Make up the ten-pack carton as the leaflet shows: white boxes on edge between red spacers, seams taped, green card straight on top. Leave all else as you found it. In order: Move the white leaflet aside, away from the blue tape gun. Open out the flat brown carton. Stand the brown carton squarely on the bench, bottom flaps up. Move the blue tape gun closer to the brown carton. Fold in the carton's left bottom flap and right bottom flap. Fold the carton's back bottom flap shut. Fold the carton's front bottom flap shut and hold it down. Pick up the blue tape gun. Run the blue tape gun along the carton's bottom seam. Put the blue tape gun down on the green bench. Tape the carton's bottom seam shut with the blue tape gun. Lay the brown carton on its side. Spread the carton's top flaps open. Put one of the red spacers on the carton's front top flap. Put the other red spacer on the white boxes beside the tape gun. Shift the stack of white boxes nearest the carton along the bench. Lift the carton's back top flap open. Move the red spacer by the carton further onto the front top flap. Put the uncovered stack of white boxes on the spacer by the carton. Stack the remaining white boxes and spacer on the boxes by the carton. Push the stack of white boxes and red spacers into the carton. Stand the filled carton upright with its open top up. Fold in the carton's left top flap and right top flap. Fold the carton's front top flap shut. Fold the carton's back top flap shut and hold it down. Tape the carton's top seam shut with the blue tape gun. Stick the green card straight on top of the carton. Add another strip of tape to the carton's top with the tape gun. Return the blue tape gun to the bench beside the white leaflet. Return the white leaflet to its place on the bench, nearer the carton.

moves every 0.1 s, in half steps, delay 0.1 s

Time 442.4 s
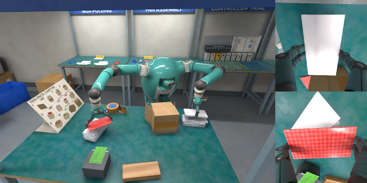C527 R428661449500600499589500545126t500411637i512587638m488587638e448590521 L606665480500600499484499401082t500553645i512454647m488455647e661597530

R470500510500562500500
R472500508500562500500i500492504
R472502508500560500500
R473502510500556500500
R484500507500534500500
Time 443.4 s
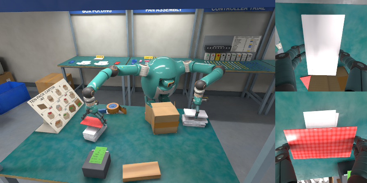C527 R418661453500600499596500472126t500411637i512587638m488587638e447592522 L606665480500600499484499401082t500553645i512454647m488455647e661597530

R500534500 L500528500
R501530499 L500526500
R500518500 L500514500
L500504500
hold
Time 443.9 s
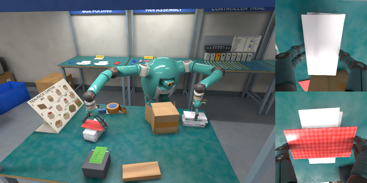C527 R418669453500600499596500472126t500411637i512587638m488587638e447595521 L606671480500600499483499401082t500553645i512454647m488455647e661600530

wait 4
R500498500
hold
hold
hold
L500502500
L500506500
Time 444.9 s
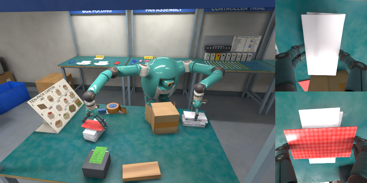C527 R418668453500600499596500472126t500411637i512587638m488587638e447595521 L606671480500600499483499401082t500553645i512454647m488455647e661600530

Rm500495502 L500510500
L500512500
L500512500
L500498500
hold
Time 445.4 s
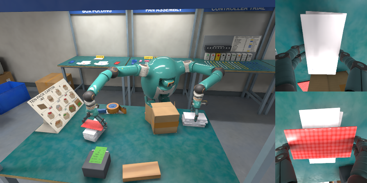C527 R418668453500600499596500472126t500411637i512587638m488587638e447595521 L606672480500600499484499401082t500553645i512454647m488455647e661601530

hold
hold
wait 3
R500506500
R500510500
R500512500
